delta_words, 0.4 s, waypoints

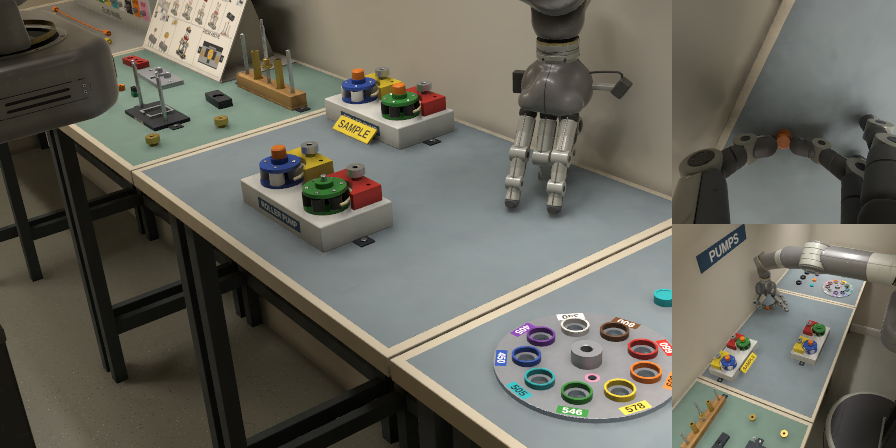R 273 584 1313, 0 100 0, -49 0 -87, 14, tips 0 -20 158, 30 104 171, 0 17 160, -30 106 171. Base. Camera 602, -4 44 90, 100 10 0

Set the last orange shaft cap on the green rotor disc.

R left 44 up 65 near 12 close 14t500504497i500490505m500493496r500491504
